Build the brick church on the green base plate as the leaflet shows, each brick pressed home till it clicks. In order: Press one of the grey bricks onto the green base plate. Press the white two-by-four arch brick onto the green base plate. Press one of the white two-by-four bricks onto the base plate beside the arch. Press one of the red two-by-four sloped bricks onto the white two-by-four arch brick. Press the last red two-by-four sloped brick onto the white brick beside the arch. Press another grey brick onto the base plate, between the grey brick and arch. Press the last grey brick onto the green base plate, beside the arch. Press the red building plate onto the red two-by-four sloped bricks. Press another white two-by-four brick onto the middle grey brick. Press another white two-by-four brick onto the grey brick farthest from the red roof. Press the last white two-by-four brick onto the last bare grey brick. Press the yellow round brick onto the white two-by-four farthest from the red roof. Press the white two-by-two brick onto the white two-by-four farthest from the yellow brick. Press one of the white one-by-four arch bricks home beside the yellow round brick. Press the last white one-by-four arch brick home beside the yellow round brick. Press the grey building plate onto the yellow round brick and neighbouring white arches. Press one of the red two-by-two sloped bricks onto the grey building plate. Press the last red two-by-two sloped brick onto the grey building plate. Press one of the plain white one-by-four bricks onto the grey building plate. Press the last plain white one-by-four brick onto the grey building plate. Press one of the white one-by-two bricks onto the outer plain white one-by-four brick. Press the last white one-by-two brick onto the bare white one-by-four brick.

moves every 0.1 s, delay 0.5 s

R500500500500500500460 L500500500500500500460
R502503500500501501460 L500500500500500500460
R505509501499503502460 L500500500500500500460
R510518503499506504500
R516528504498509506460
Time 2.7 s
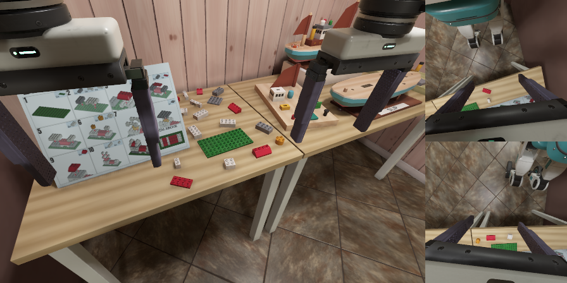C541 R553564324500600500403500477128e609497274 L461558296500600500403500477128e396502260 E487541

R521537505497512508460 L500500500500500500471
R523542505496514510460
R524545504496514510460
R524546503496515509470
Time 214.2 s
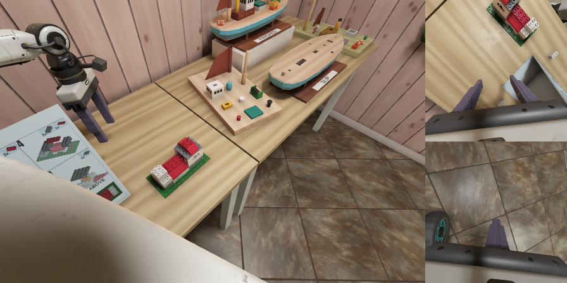C552 R594750187532594506585474454000e554614180 L411623353509599490521488403079e375540293 E525552

L458510506504482505500
L458511505504482505500
L459513506504482504500
L459514506504483504500
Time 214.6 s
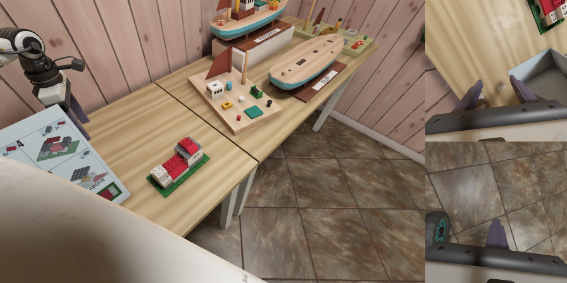C552 R595750187532594506585474454000e554614180 L392626355503600495548494413079e372540288 E525552

L462513506504484504500
L466511505504486503500
L476508504503490502500
L486504502502494502500
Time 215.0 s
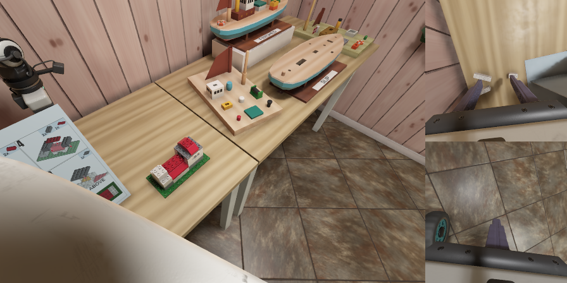C552 R594750187532594506585474454000e554614180 L373631358497600501571503430079e371541286 E525552

L494502501501497501500
hold
L500500500
hold
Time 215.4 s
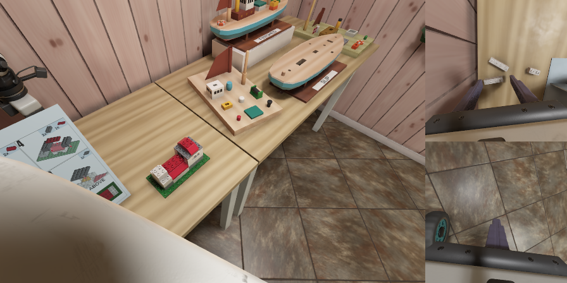C552 R595750187532594506585474454000e554614180 L359636360492600505584509447079e372541288 E525552

L500501500
L500507499
L499514497
L499516498500499500500
L500515499500499500460
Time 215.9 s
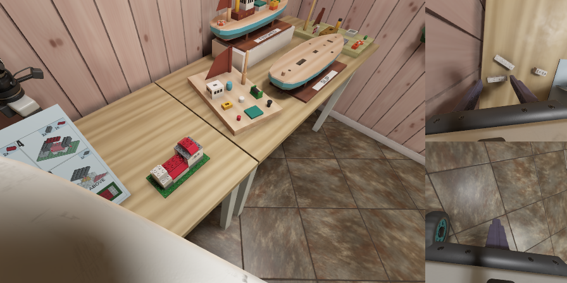C552 R594750187532594506585474454000e554614180 L357636360491599505585510449079e372541288 E525552

L501509500500500500460
L500504500500500500460
L500501500501500500460
L500500500500500500490
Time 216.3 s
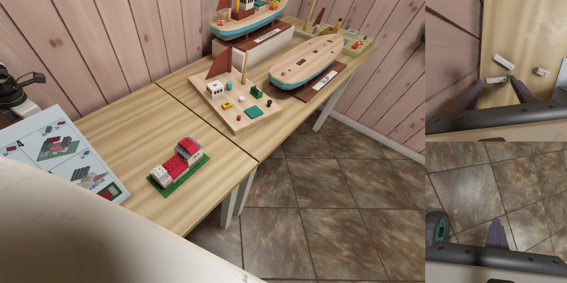C552 R595750187532594506585474454000e554614180 L357641359491599505586510450079e373541289 E525552

L500500500500500500490
L500500500500500500490
hold
hold
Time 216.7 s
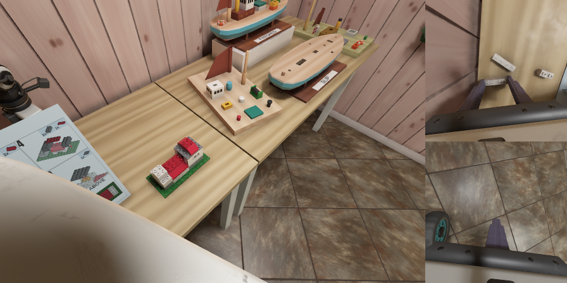C552 R594750187532594506585474454000e554614180 L357644359491599506586510450063e373542290 E525552

hold
hold
L500494501
L501486501
L507475500
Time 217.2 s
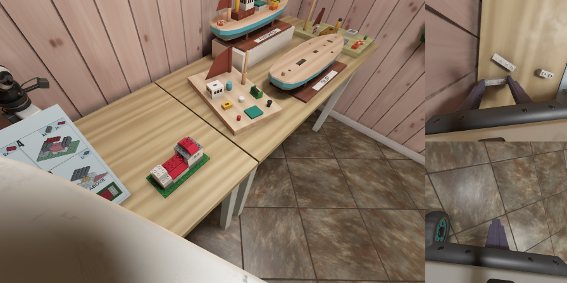C552 R594750187532594506585474454000e554614180 L357644359491599505586510450063e373542290 E525552

L515467500
L531472502
L546483503
L553491504
L555494503499501500500
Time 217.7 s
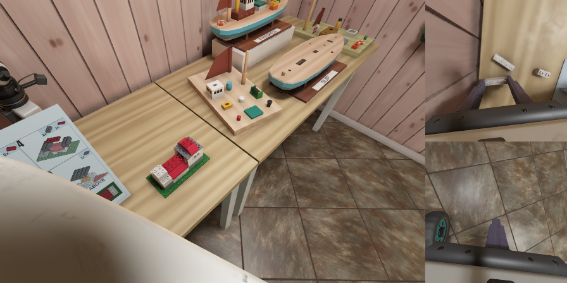C552 R595750187532594506585474454000e554614180 L357639359491599505586510450063e373541289 E525552

L555495502
L555496501
L555495499499501499500
L555494497499502498500
